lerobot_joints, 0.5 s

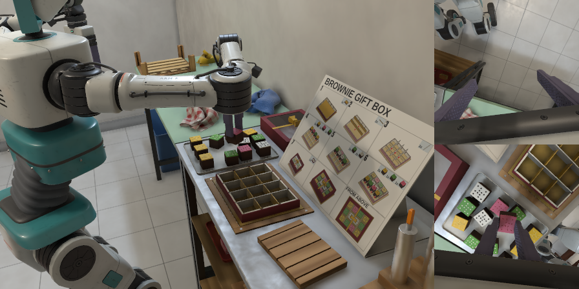R joints 85 54 -82 101 -92 94 135, 471 -277 108, 1 0 -100, -100 -3 -1, 33. L joints 104 70 -76 125 -70 108 -120, 330 290 237, 0 0 -100, 0 100 0, 128. Torso joints 335. Base. Camera -307 -999 620, 62 64 -47, 69 -72 -8
{"right_j1.pos": 85.0, "right_j2.pos": 53.9, "right_j3.pos": -82.2, "right_j4.pos": 100.6, "right_j5.pos": -92.5, "right_j6.pos": 93.8, "right_j7.pos": 134.9, "right_grip.pos": 26, "left_j1.pos": 103.6, "left_j2.pos": 69.7, "left_j3.pos": -76.2, "left_j4.pos": 125.4, "left_j5.pos": -69.8, "left_j6.pos": 108.4, "left_j7.pos": -120.4, "left_grip.pos": 100, "t1.pos": 335.2, "forward.pos": 0.0, "left.pos": 0.0, "turn_left.pos": 0.0}

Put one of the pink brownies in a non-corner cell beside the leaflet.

{"right_j1.pos": 84.0, "right_j2.pos": 70.7, "right_j3.pos": -82.3, "right_j4.pos": 103.4, "right_j5.pos": -91.6, "right_j6.pos": 92.2, "right_j7.pos": 140.0, "right_grip.pos": 25, "left_j1.pos": 103.7, "left_j2.pos": 69.7, "left_j3.pos": -76.2, "left_j4.pos": 125.4, "left_j5.pos": -69.8, "left_j6.pos": 108.4, "left_j7.pos": -120.4, "left_grip.pos": 100, "t1.pos": 335.0, "forward.pos": 0.0, "left.pos": 0.0, "turn_left.pos": 0.0}
